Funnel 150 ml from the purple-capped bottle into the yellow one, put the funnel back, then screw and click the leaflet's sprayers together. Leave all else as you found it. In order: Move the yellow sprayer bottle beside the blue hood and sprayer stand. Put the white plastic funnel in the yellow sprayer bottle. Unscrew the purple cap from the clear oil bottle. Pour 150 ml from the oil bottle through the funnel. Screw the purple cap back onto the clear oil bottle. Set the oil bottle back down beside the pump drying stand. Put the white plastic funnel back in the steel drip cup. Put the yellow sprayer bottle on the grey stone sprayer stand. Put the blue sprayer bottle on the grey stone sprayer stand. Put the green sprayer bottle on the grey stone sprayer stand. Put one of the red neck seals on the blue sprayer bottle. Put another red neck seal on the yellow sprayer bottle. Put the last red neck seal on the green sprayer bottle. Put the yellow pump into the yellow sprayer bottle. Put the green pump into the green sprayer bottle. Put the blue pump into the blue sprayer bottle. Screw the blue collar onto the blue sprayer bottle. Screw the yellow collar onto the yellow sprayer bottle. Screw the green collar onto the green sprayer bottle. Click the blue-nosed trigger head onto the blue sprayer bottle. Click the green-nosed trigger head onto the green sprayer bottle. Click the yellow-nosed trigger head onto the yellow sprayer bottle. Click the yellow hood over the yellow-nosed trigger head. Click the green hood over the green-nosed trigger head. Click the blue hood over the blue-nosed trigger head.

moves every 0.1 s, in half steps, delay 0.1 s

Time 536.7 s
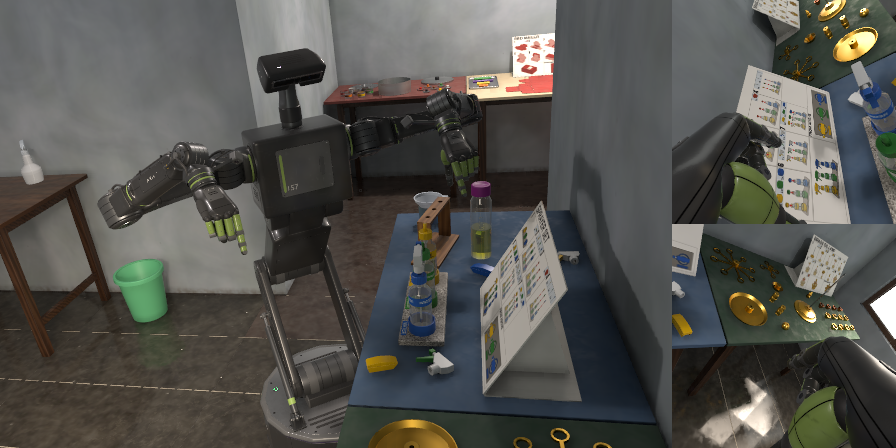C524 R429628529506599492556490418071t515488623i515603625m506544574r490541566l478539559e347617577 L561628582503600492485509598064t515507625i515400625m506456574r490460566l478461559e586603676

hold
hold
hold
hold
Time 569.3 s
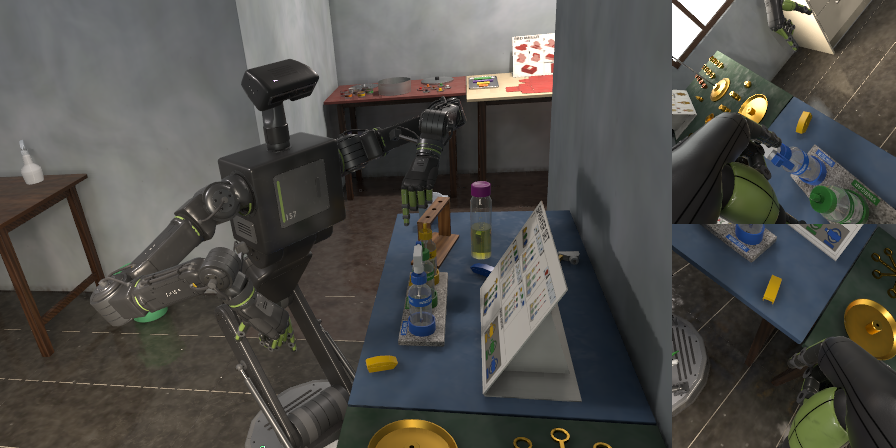C524 R444672493470593523595531498071t515488623i515605624m506544574r490540566l478539559e367640503 L533636568500600500553500585064t515507625i515400625m506456574r490460566l478461559e570601657

R488576514514482512500
R493546510509488508500
R497520505
hold
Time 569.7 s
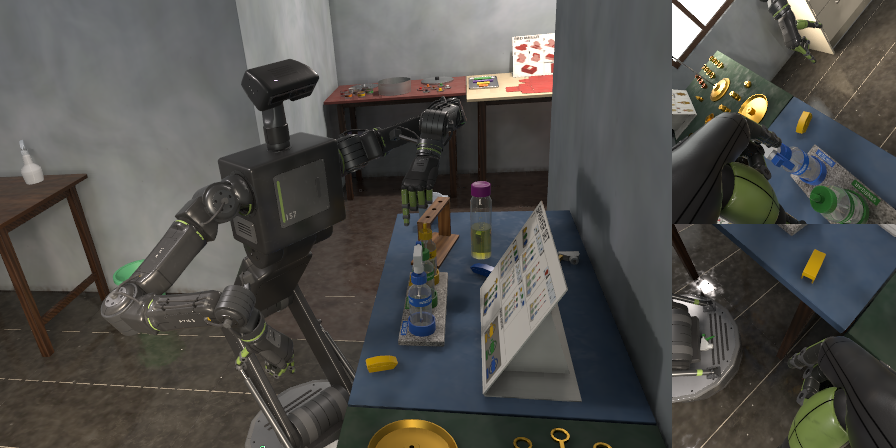C524 R441686495459587528591538513071t515488623i515605624m506544574r490540566l478539559e371647504 L533636568500600500553500585064t515507625i515400625m506456574r490460566l478461559e570601657

hold
hold
hold
hold
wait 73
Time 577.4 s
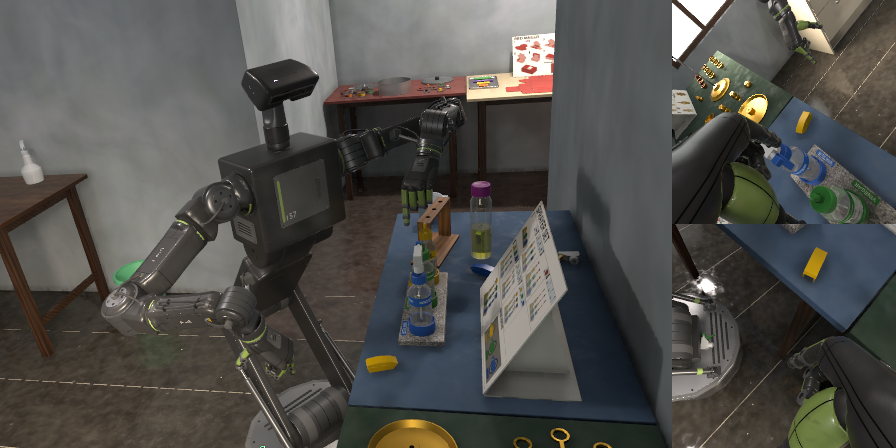C524 R441687495459587528591539513071t515488623i515605624m506544574r490540566l478539559e371648504 L533636568500600500553500585064t515507625i515400625m506456574r490460566l478461559e570601657

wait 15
B497498500
B491493500
B482485500
L491496503 B474478501
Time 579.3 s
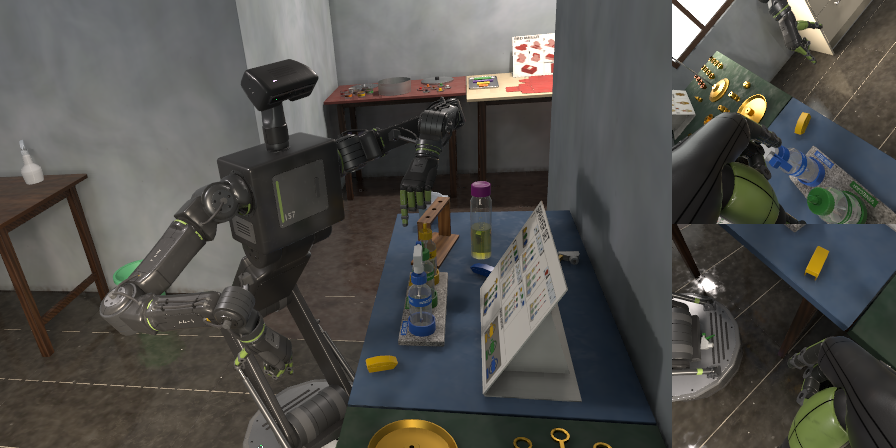C524 R439687496459587528591539513071t515488623i515605624m506544574r490540566l478539559e369647504 L531636569499600501553500585064t515507625i515400625m506456574r490460566l478461559e568601658

B466472501
B459467501
B454463501
B451460501
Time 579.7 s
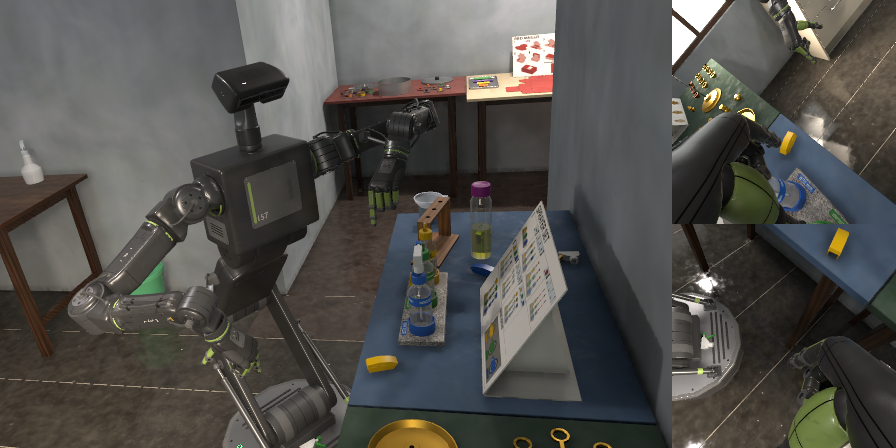C524 R419687499459587527591539513071t515488623i515605624m506544574r490540566l478539559e350647507 L510636572500600500553500585064t515507625i515400625m506456574r490460566l478461559e550601661

B450459501
B449459501
B450460501
B453462501
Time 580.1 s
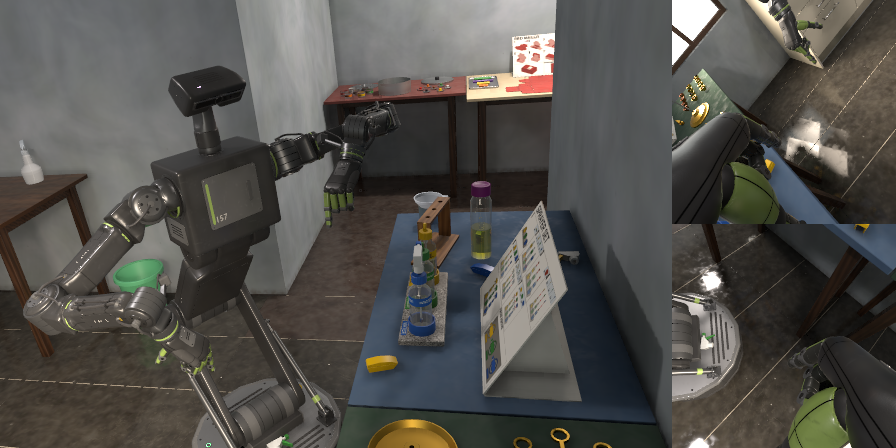C524 R391687504459587527591538514071t515488623i515605624m506544574r490540566l478539559e324647511 L482636577500600501552500585064t515507625i515400625m506456574r490460566l478461559e522601666

B458465501
B465471501
B471477501
B479483501
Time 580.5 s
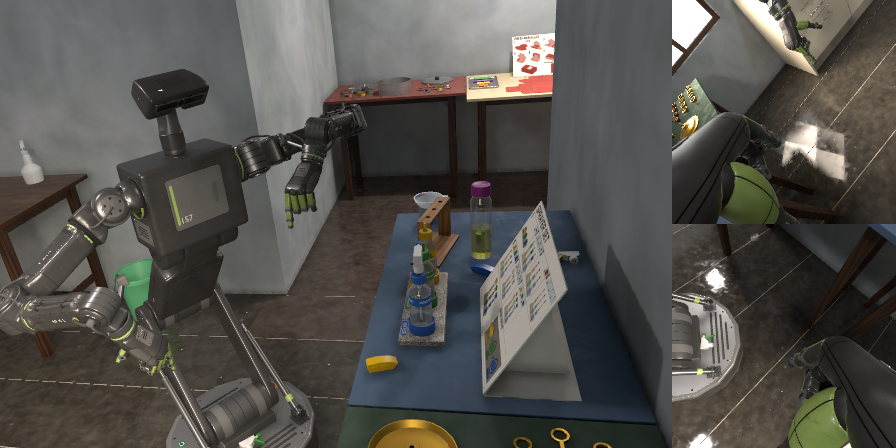C524 R369687508460587527591538514071t515488623i515605624m506544574r490540566l478539559e301648515 L459636581500600500552499585064t515507625i515400625m506456574r490460566l478461559e498601670

B488490500
hold
hold
hold
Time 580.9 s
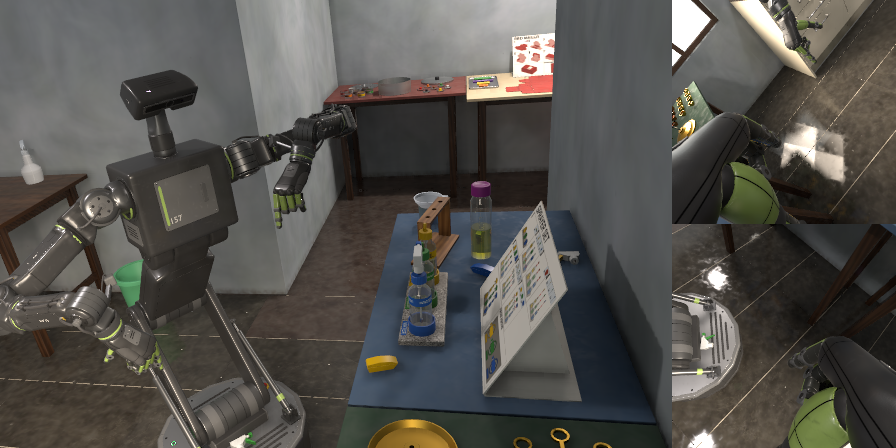C524 R363686509459587527591538514071t515488623i515605624m506544574r490540566l478539559e293648516 L454636582500600500552500585064t515507625i515400625m506456574r490460566l478461559e491601672

hold
hold
hold
hold
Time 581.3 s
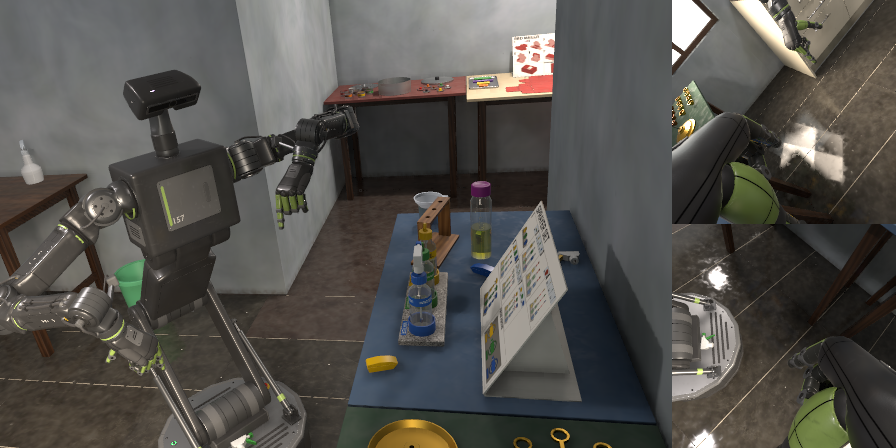C524 R364687508459587527591539514071t515488623i515605624m506544574r490540566l478539559e293648516 L455636582500600501552500585064t515507625i515400625m506456574r490460566l478461559e491601672

hold
hold
hold
hold
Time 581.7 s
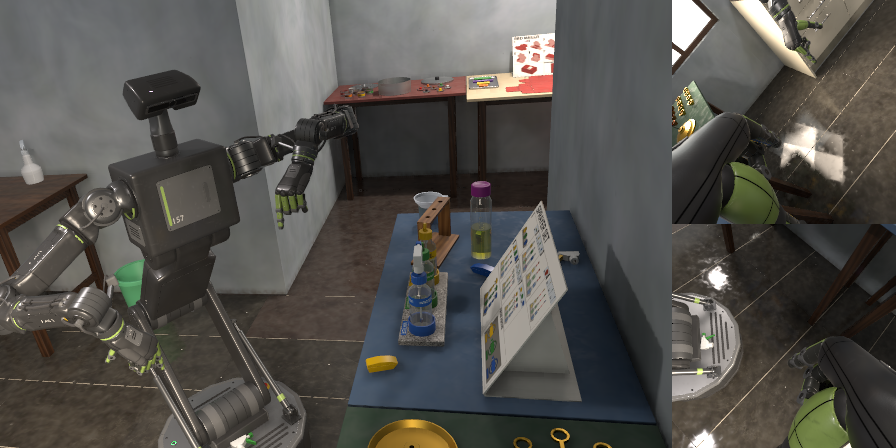C524 R364687508459587527591539514071t515488623i515605624m506544574r490540566l478539559e293648516 L455636582500600500552500585064t515507625i515400625m506456574r490460566l478461559e491601672

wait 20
R499504502 L499504502
R499512502e500514500 L499512502e500514500
R499524502e500528500 L499524502e500528500
R499532502e500538500 L498534503e500538500
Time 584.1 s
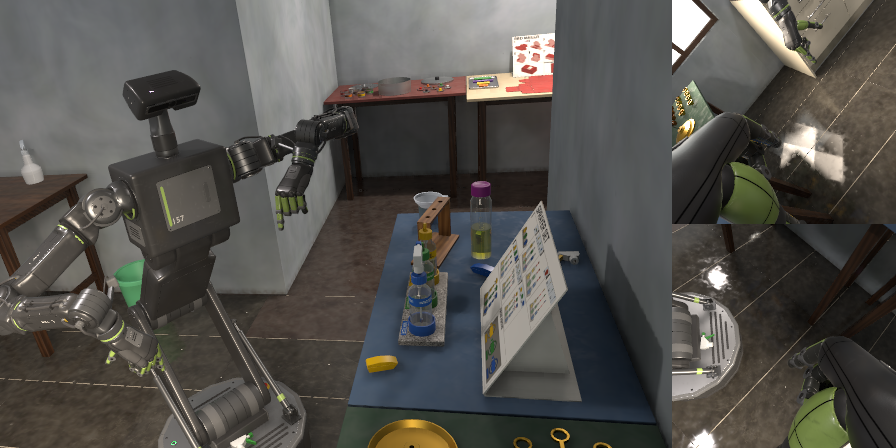C524 R364688508459587527591539514071t515488623i515605624m506544574r490540566l478539559e293649516 L455638582500600500552500585064t515507625i515400625m506456574r490460566l478461559e491602672

R499540502e500540500 L499540502e500540500
R501550503e499544502 L501548503e501546503
R499548502e499544502 L501548503e501546503
R499540502e500542500 L499542502e500542500
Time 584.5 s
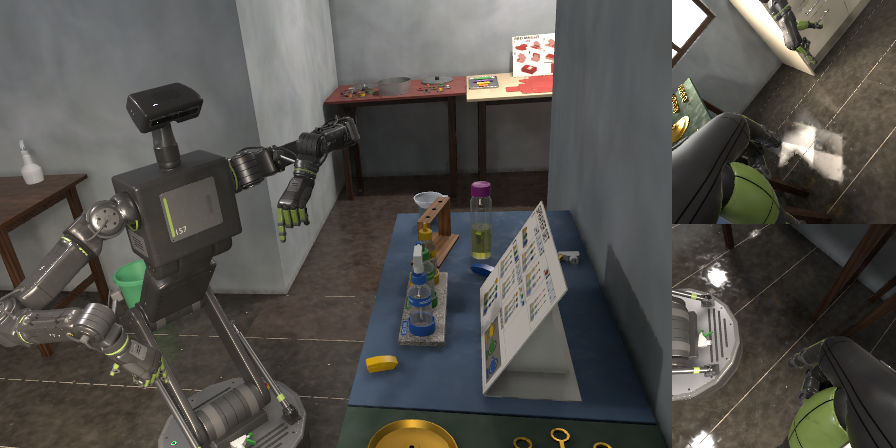C524 R364698508459587527591539514071t515488623i515605624m506544574r490540566l478539559e293657517 L455647582500600500552500585064t515507625i515400625m506456574r490460566l478461559e491611672

R499538502e500542500 L499538502e500540500
R499538502e500542500 L499538502e500540500
R502540501e500542500 L499540502e500542500
R502542501e500542500 L499542502e500542500
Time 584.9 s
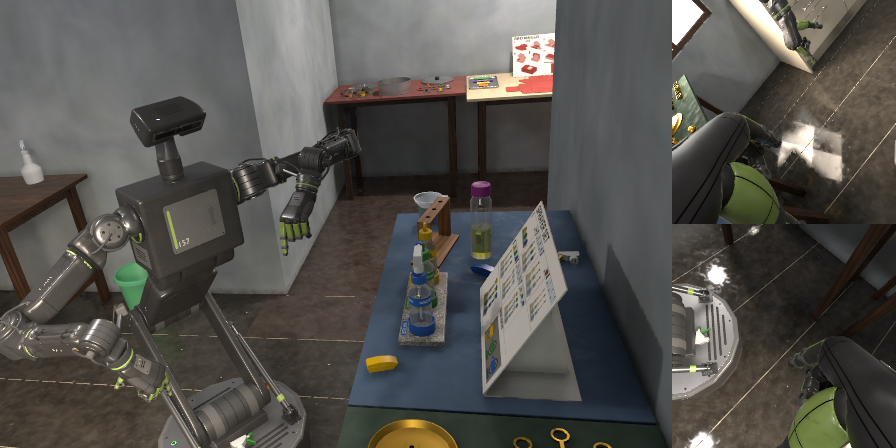C524 R364707508459587527591539514071t515488623i515605624m506544574r490540566l478539559e293667517 L455656582500600500552500585064t515507625i515400625m506456574r490460566l478461559e491620672

R500540500e500540500 L501540503e500542500
R499536502e500540500 L502536501e500540500
R499536502e500540500 L500538500e500540500
R499540502e500542500 L499542502e500542500
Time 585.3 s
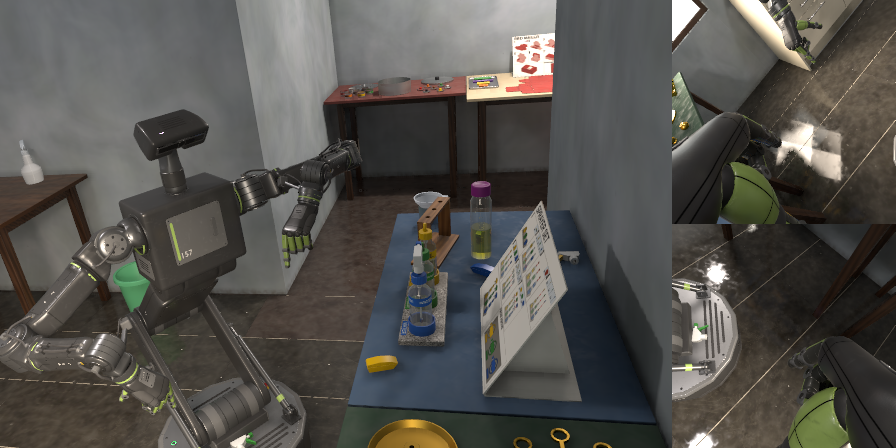C524 R364716508459587527591538514071t515488623i515605624m506544574r490540566l478539559e293676517 L455665582500600500552500585064t515507625i515400625m506456574r490460566l478461559e491629672

R500542500e500542500 L499542502e500542500
R500540500e500540500 L500538500e500540500
R500538500e500540500 L500538500e500540500
R500536500e500540500 L499538502e500540500
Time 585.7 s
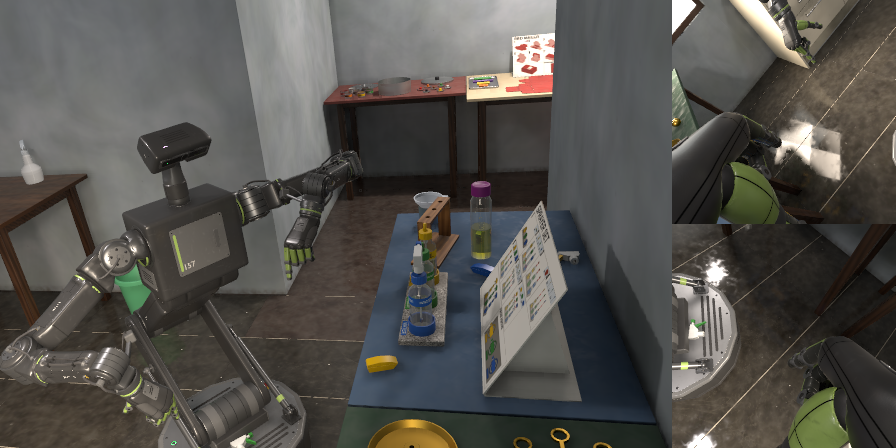C524 R364725508459587527591538514071t515488623i515605624m506544574r490540566l478539559e293685517 L455674582500600500552500585064t515507625i515400625m506456574r490460566l478461559e491638672

R502538501e500540500 L501538503e500540500
R501538503e500538500 L502536501e500540500
R499536502e500538500 L500536500e500540500
R500536500e500538500 L500538500e500538500
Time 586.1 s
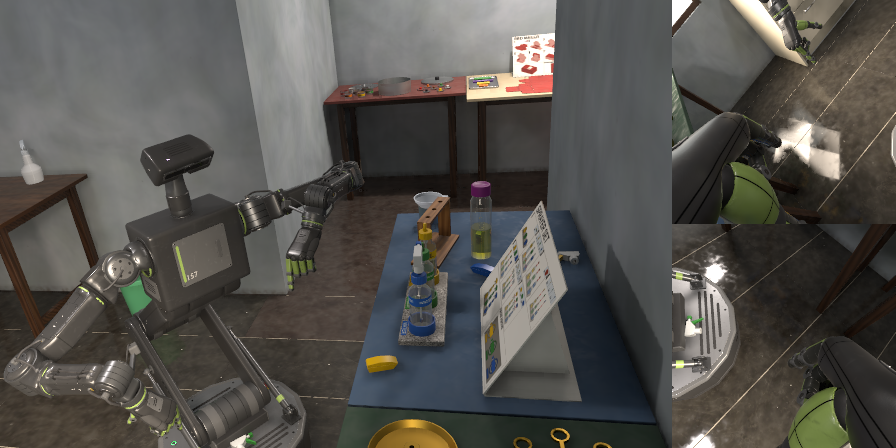C524 R364734509459587527591538514071t515488623i515605624m506544574r490540566l478539559e293693517 L455683582500600500552500585064t515507625i515400625m506456574r490460566l478461559e491647672

R500532500e501536498 L499534502e500536500
R500524500e499534497 L500524500e498534499
R500514500e499524497 L500514500e498524499
hold
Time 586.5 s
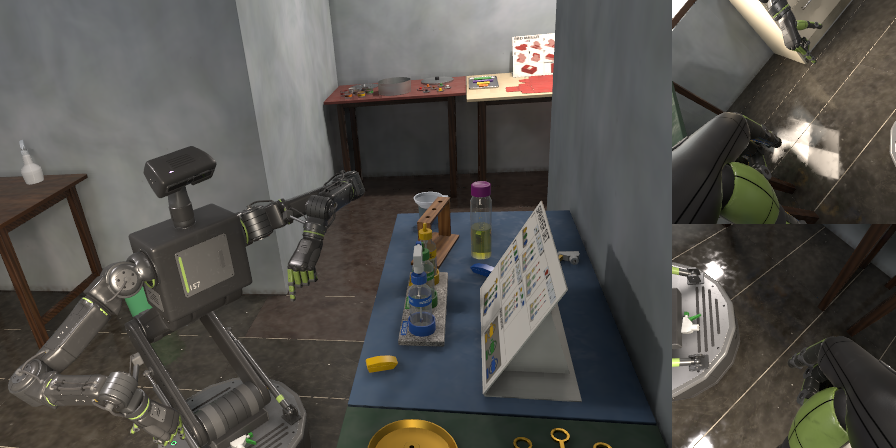C524 R364741508459587527591538514071t515488623i515605624m506544574r490540566l478539559e293701516 L455690582500600500552500585064t515507625i515400625m506456574r490460566l478461559e491655672

R500500500
hold
hold
hold
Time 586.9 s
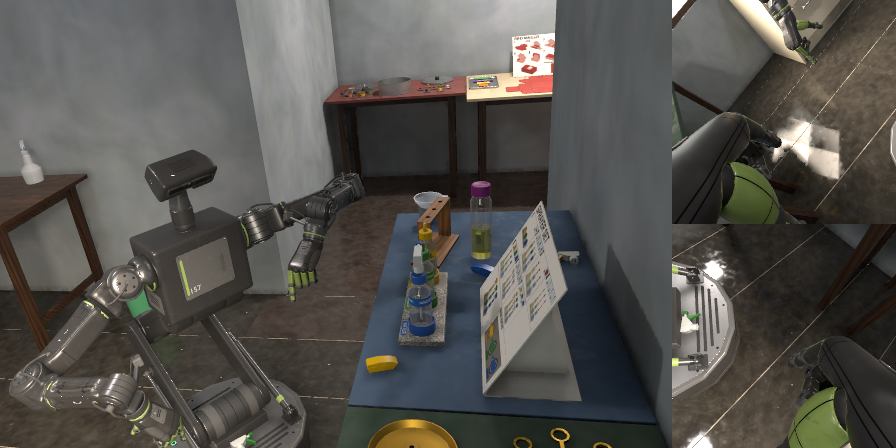C524 R364741508459587527591538514071t515488623i515605624m506544574r490540566l478539559e293702516 L455691582500600500552500585064t515507625i515400625m506456574r490460566l478461559e491656671

hold
hold
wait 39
R508510517501498498500t500503501i500498500
R518526534503494495500
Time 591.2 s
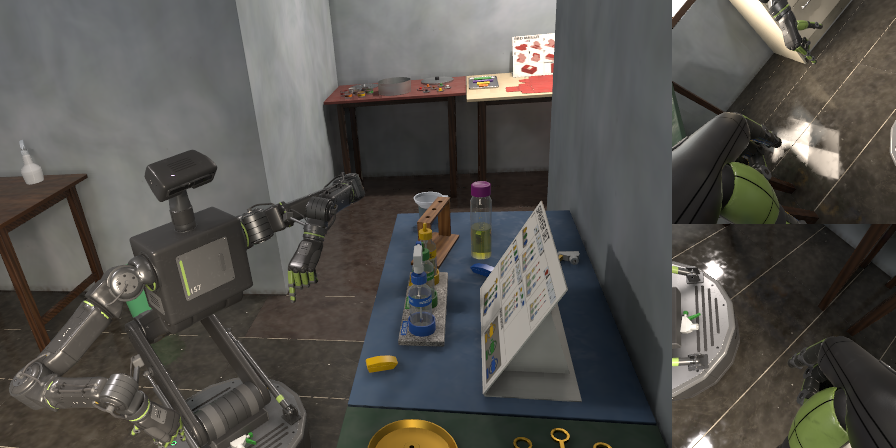C524 R364742509459587527591538514071t515488623i515605624m506544574r490540566l478539559e293702516 L455691582500600500552500585064t515507625i515400625m506456574r490460566l478461559e491656671

R529544556506490492500
R540558576510486490500
R547568588511484488500
R549572592509484487500
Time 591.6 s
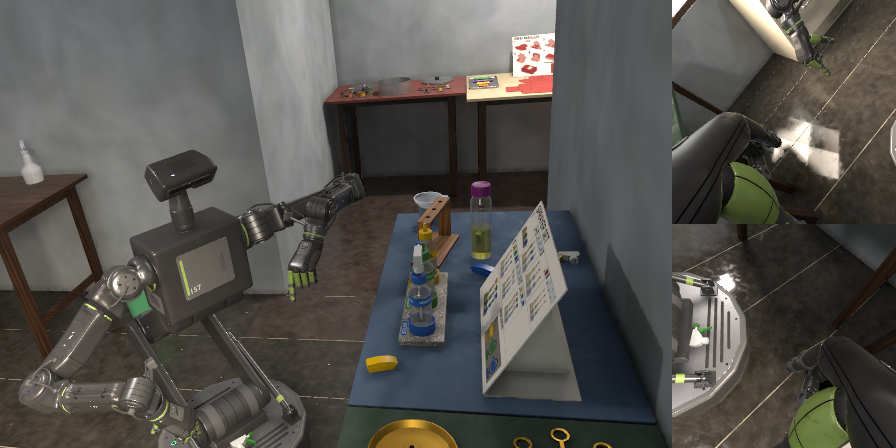C524 R371752523462588529592532524066t515491624i515599626m506544574r490540566l478539559e295709519 L455691582500600500552500585064t515507625i515400625m506456574r490460566l478461559e491656671

R548572593509484487500
R548572593509484487500
R548574593512484486500
R548572593512484486500
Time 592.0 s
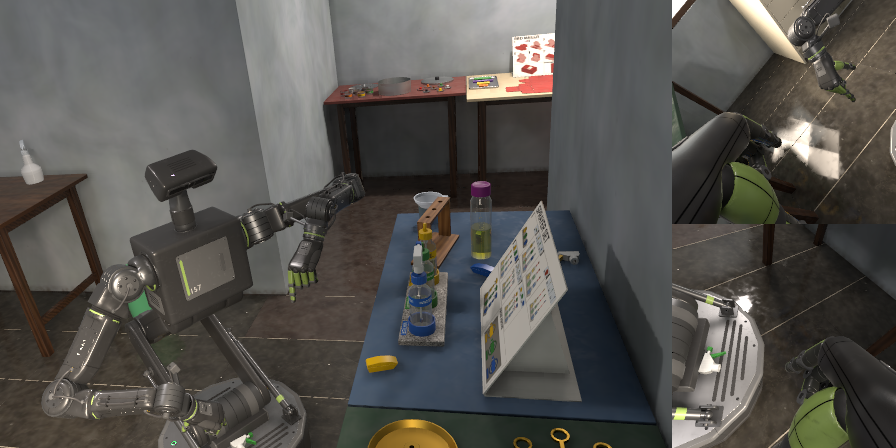C524 R382768543467589531591521537065t515491624i515599626m506544574r490540566l478539559e301722526 L455691582500600500552500585064t515507625i515400625m506456574r490460566l478461559e491656671

R548572593509484487500
R548572593509484487500
R546572592509484487500
R540570586509486487500
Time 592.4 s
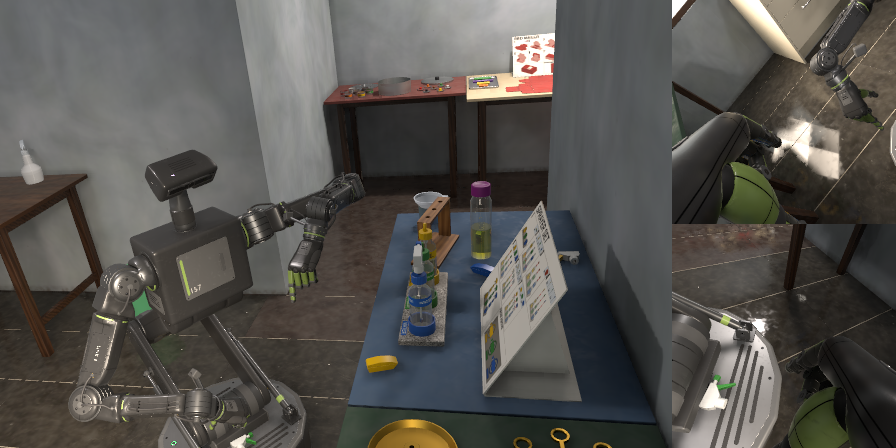C524 R392784564471589534586509549065t515491624i515599626m506544574r490540566l478539559e310734535 L455691582500600500552500585064t515507625i515400625m506456574r490460566l478461559e491656671

R527568577508488488500
R512562564506492492500
R492556550
R478554539
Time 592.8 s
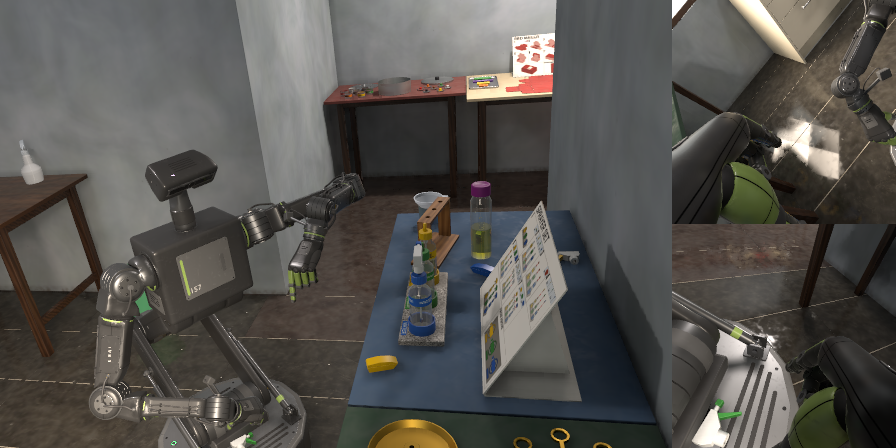C524 R397798580474589537583500556065t515491624i515599626m506544574r490540566l478539559e317741545 L455691582500600500552500585064t515507625i515400625m506456574r490460566l478461559e491656671

R473552532e485508533
R471550531
R471550531
R475546529
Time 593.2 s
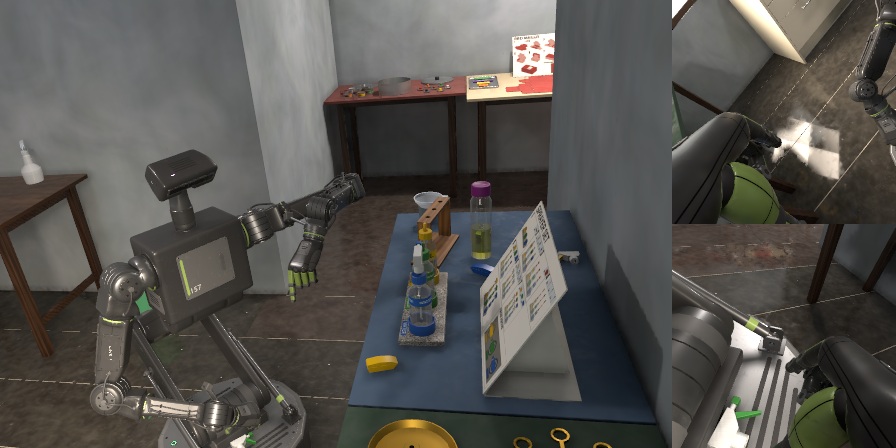C524 R391810587475589537583500556065t515491624i515599626m506544574r490540566l478539559e315743552 L455691582500600500552500585064t515507625i515400625m506456574r490460566l478461559e491656671

R483534522
R487522515
R494510505
R497504501
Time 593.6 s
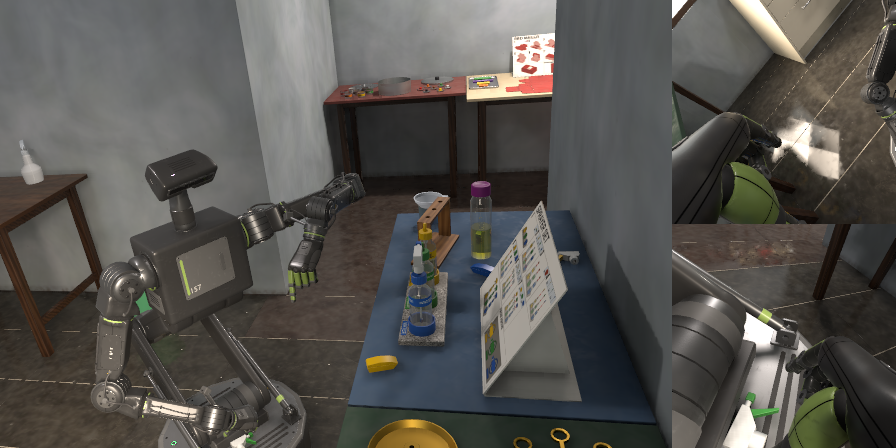C524 R388817592475589537583500556065t515491624i515599626m506544574r490540566l478539559e313744556 L455691582500600500552500585064t515507625i515400625m506456574r490460566l478461559e491656671

hold
R500498500500498500500
hold
hold
hold
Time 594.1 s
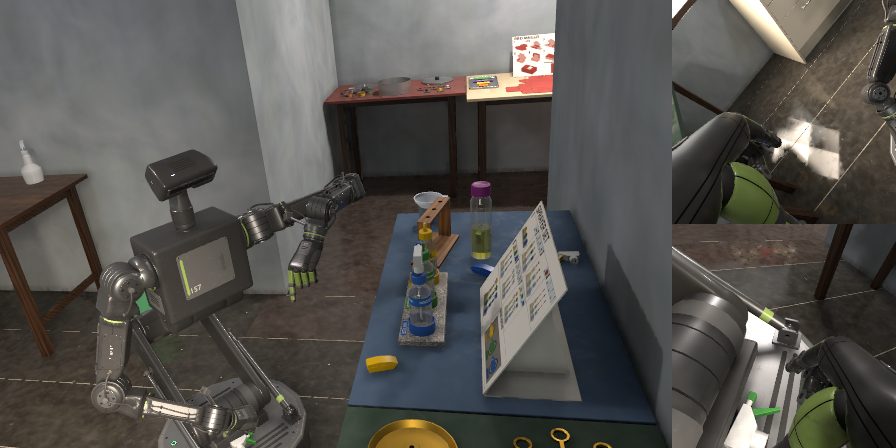C524 R388817592474590537582500557065t515491624i515599626m506544574r490540566l478539559e313744556 L455691582500600500552500585064t515507625i515400625m506456574r490460566l478461559e491656671

hold
R501500496
hold
R502500497
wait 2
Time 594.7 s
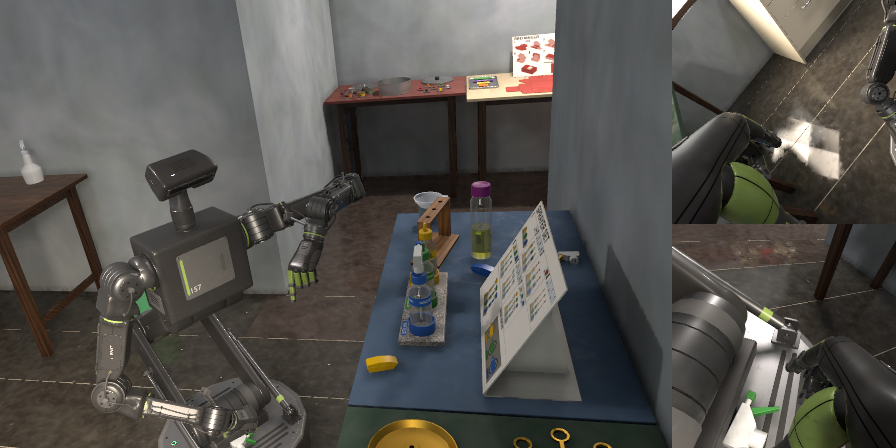C524 R388817591474590537582500557065t515491624i515599626m506544574r490540566l478539559e314744556 L455691582500600500552500585064t515507625i515400625m506456574r490460566l478461559e491656671

hold
R498506503
R495516507
R492528512503496499500
R493534514
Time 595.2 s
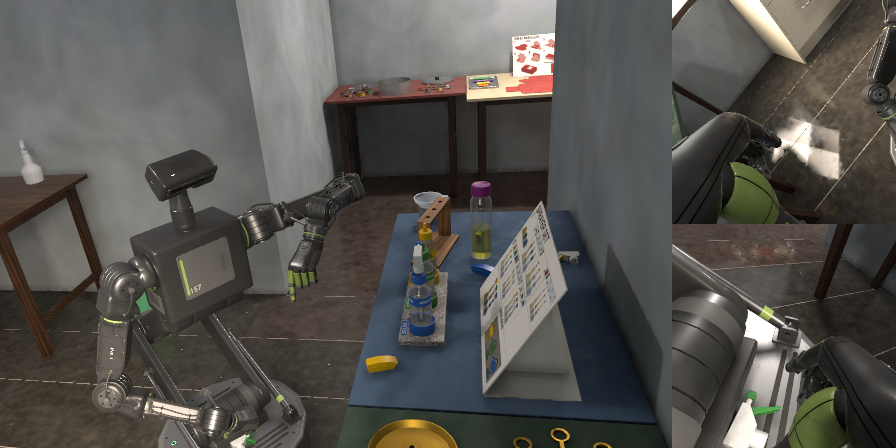C524 R388819592474590537582500557065t515491624i515599626m506544574r490540566l478539559e314744556 L455691582500600500552500585064t515507625i515400625m506456574r490460566l478461559e491656671

R493538517502496501500
R491538516502496501500
R491538516503494499500
R491536513
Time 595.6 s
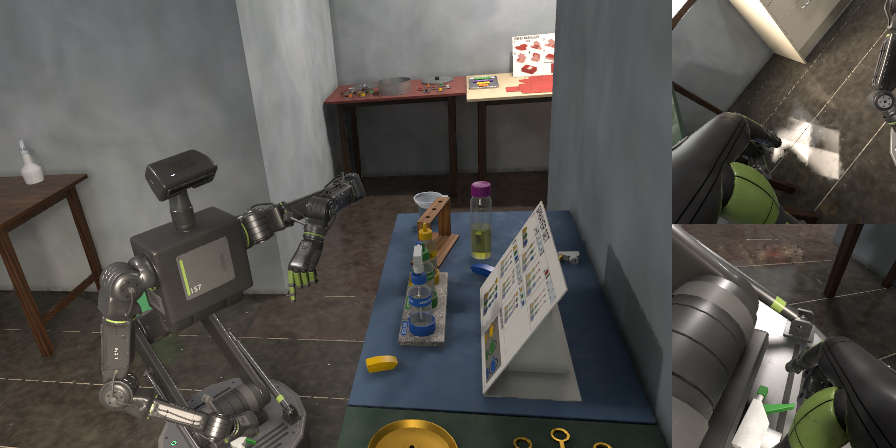C524 R386827596473589537580500559065t515491624i515599626m506544574r490540566l478539559e318746559 L455691582500600500552500585064t515507625i515400625m506456574r490460566l478461559e491656671

R494528513500496500500
R494520508
R499510504
hold
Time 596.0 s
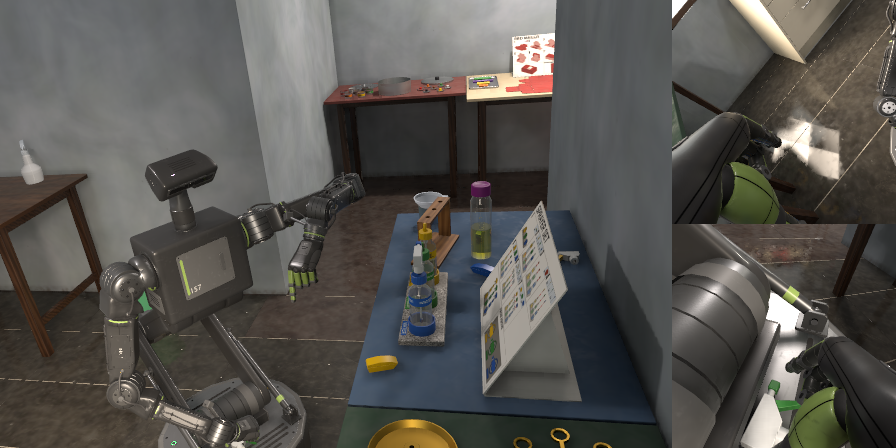C524 R385833598472589537579499562065t515491624i515599626m506544574r490540566l478539559e321747561 L455691582500600500552500585064t515507625i515400625m506456574r490460566l478461559e491656671

hold
R498498499
hold
R497502501
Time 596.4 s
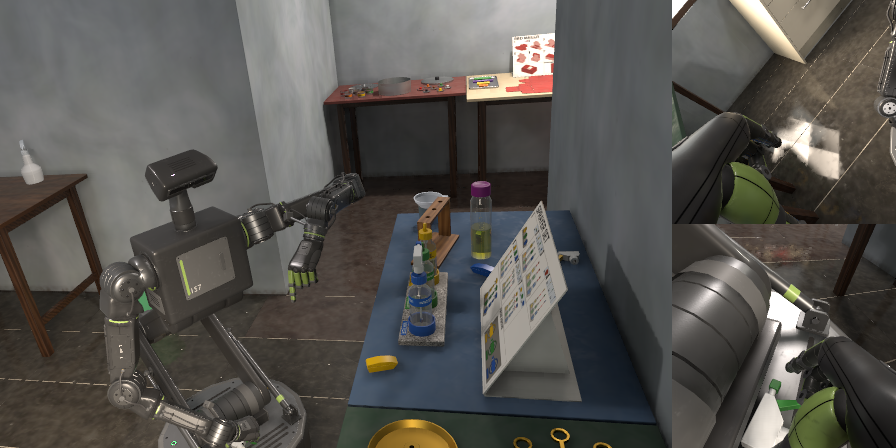C524 R385834599472589537579499562065t515491624i515599626m506544574r490540566l478539559e322747561 L455691582500600500552500585064t515507625i515400625m506456574r490460566l478461559e491656671

R496506502503500499500
R496508502
R496508502
R498508503
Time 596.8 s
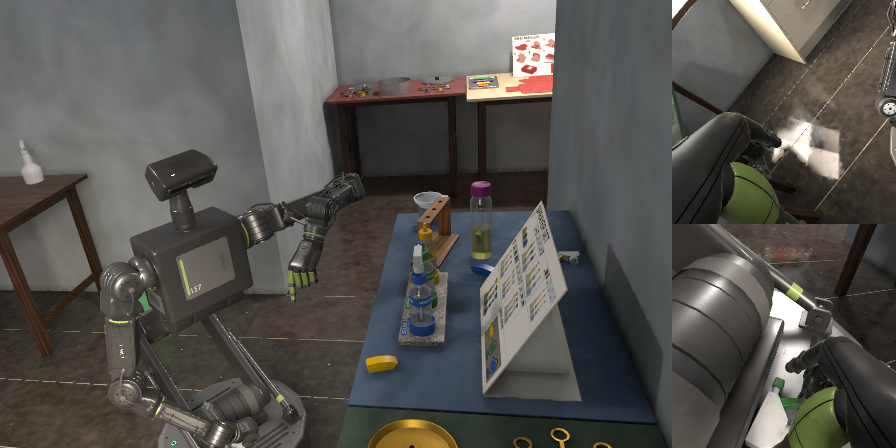C524 R384835599472588538578499562065t515491624i515599626m506544574r490540566l478539559e322747562 L455691582500600500552500585064t515507625i515400625m506456574r490460566l478461559e491656671

R498508503
R498506503
R499506502
R496506502
